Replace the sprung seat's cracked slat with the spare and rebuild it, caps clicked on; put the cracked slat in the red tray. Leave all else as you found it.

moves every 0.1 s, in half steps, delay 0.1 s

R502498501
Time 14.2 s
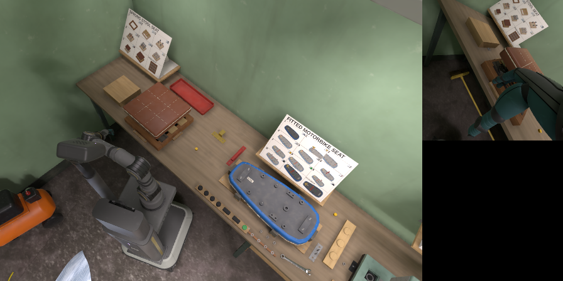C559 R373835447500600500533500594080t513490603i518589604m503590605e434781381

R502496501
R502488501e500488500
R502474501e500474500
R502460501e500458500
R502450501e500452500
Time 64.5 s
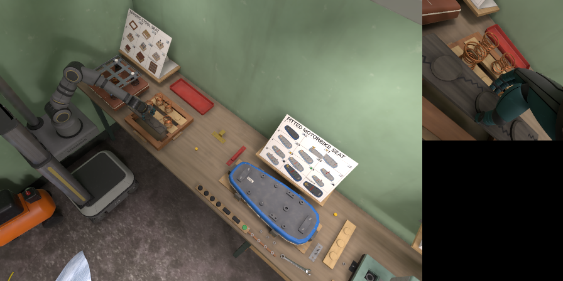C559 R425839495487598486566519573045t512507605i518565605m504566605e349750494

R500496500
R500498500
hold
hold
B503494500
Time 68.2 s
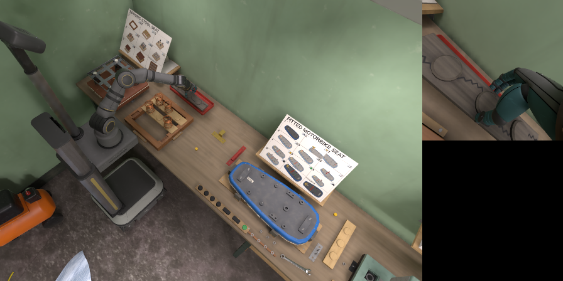C559 R487841543493600496569508572045t512507605i518565605m504566605e406763499

R504562571
R504570560
R503570553
R503564539
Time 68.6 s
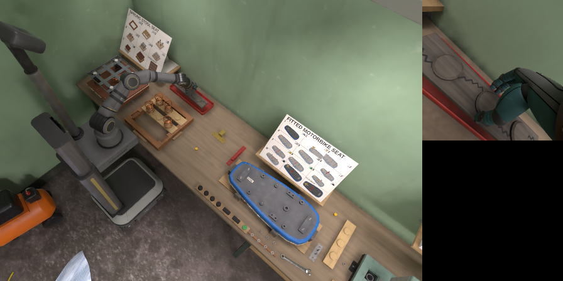C559 R488853557493600496569508572045t513507605i517565605m502566605e409775505

R503554526
R504546511
R500542504
R500540500
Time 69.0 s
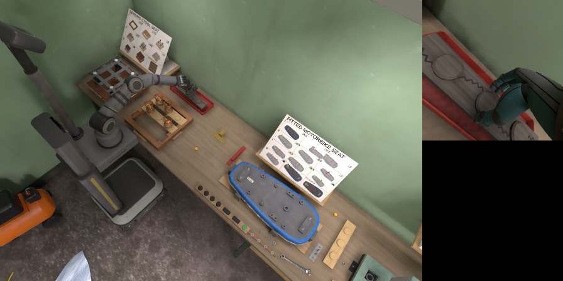C559 R488863561493600496569508572045t513507605i517565605m502566605e412784507

R501538498t502528495i500483496m501490498
R501524498t500510499i500494499m500497499
R501510498t500499500i500501500m500501500
Rt500499500i500501500
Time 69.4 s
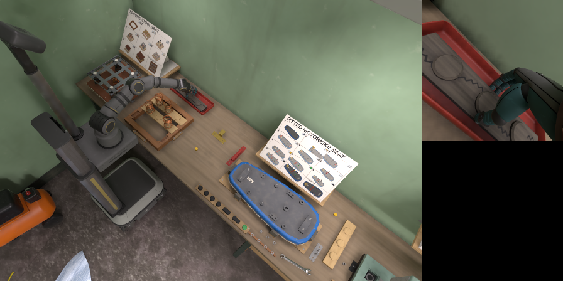C559 R488869561493600496569508572047t513507604i517566605m503566605e413788507

Rt500498500i500502500m500502500
R501500498t500498500i500502500m500503500
Rt500495500i500505500m500505500
Ri500506500m500506500
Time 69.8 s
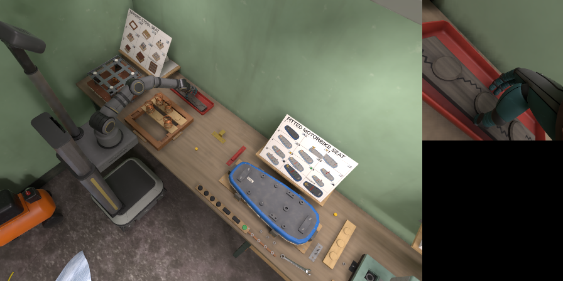C559 R488869561493600496569507572051t513504604i517568605m502569605e413788507

Rt500498500m501504500
Rt500501500
Rt500503500
Rt500503500
Rt500503500
Rt500503500
Rt500503500
hold
R500496500t500502500
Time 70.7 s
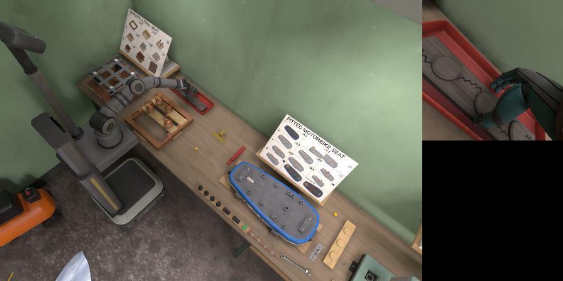C559 R488869561493600496569508572056t513505604i517574605m503574605e413788507

R500478500
R500454500e488476501
R499428497t500499500e480460499
R495412491501502498500e475448501
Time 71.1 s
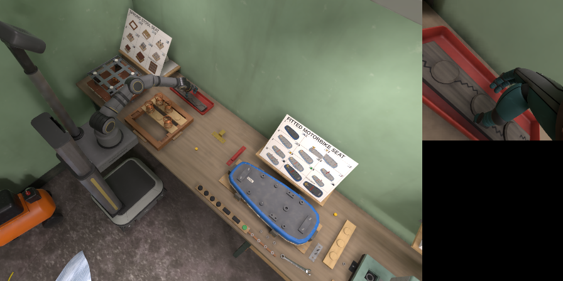C559 R488864561493600496569507572055t513506604i517574605m503574605e412786507

R488406479502512496500
R481408466501524494500
R475412455502534492500
R472414449500540491500
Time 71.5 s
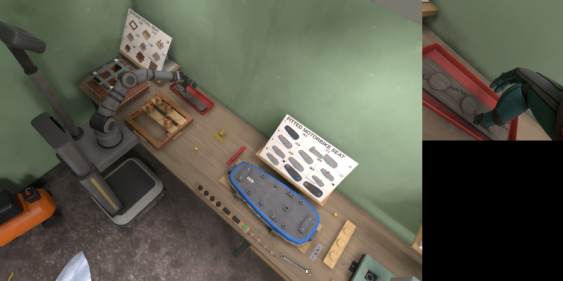C559 R486848558496600498576504565056t513505604i517574605m503574605e405775507

R470416443500542491500
R468416442500544491500
R468416442501544489500e406468501
R468416442501544489500e405482503
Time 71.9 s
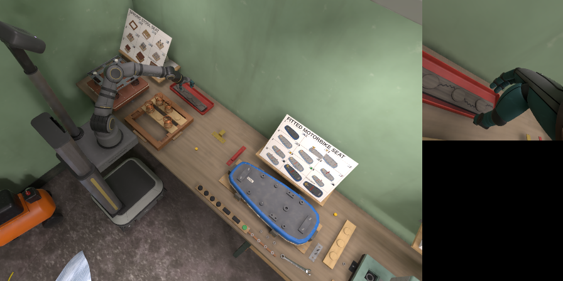C559 R480833548502600499590499544056t513505604i517574605m503574605e390763506

R467416444501542489500e410492503
R469416445500542491500e417502502
R469416445500542491500e422510505
R470416443500544491500
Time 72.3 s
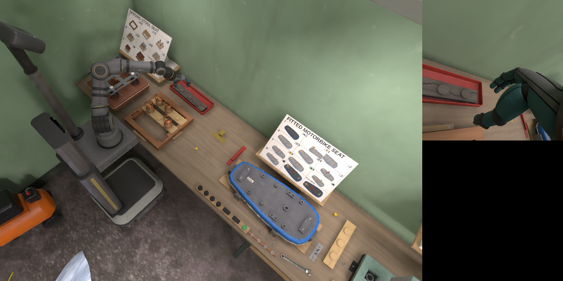C559 R474818538508600499598493519056t513505604i517574605m503574605e374760506

R470416443501544489500
R469416445499542488500
R469416445499542488500
R469416445498542490500
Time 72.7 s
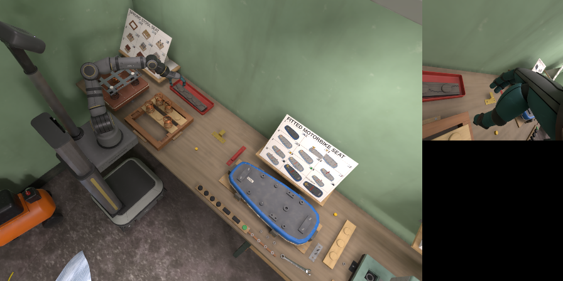C559 R469803527514599497599486492056t513505604i517574605m503574605e362762506

R472422449500540491500
R475430455500536491500
R483448467499526493500
R488464479500518496500
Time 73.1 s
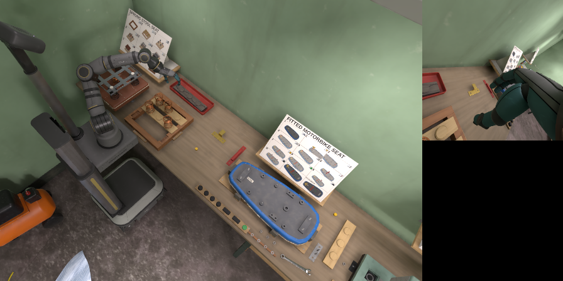C559 R464789518519598494593480469056t513505604i517574605m503574605e356766507

R494482488498510499500
hold
hold
hold
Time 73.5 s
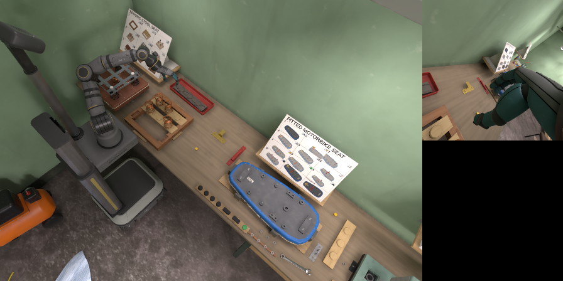C559 R462786516519598493591479464056t513505604i517574605m503574605e356767508

hold
hold
R505500498
hold
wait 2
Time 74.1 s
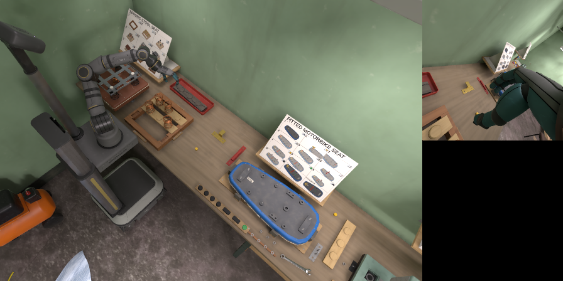C559 R463786516519598492591479464056t513505604i517574605m503574605e356767508

hold
B499496500
B498490500
B497484500
B495477500
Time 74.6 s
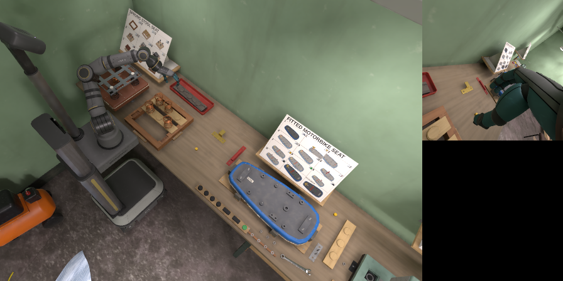C559 R464786514519598492591479464056t513505604i517574605m503574605e357767506

B493470500
B492463500
B491458500
B490452499
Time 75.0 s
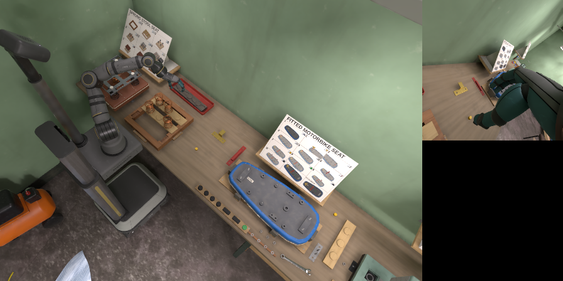C559 R472786503519598492591479464056t513505604i517574605m503574605e364767496

B488447499
B487442500
B486438500
B486435500
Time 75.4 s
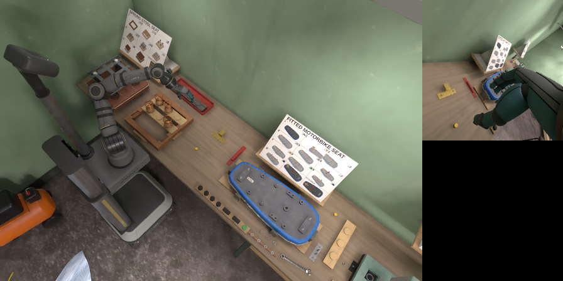C559 R486786483519598492591479464056t513505604i517574605m503574605e377767478

B485432500
B485429500
B484428499
B484427499
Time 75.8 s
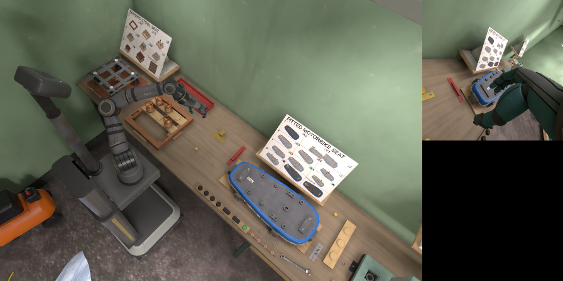C559 R503786459519598492591479464056t513505604i517574605m503574605e394767454

B484427499
B485427500
B485428500
B485430500
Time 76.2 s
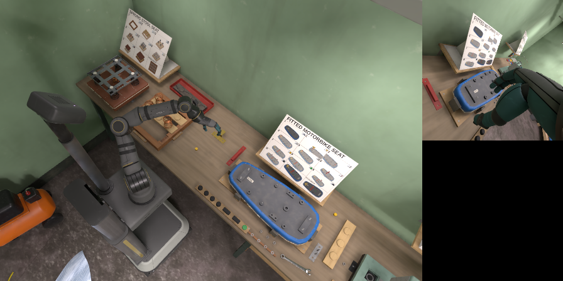C559 R521786433519598492591479464056t513505604i517574605m503574605e412767428

B485433499
B486436499
B487439500
B487443500
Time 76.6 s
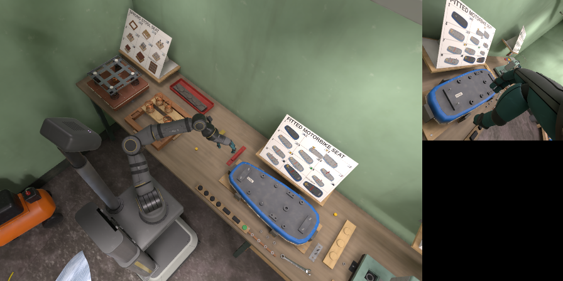C559 R537786409519598492591479463056t513505604i517574605m503574605e429767404

B488448500
B490454500
B492460500
B493466500
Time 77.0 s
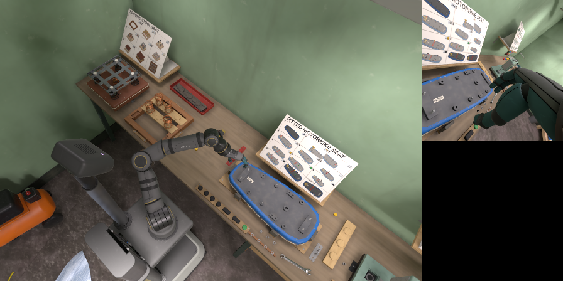C559 R550786391519598492591479463056t513505604i517574605m503574605e442767385

B494472500
B495478500
B497485500
B498493500
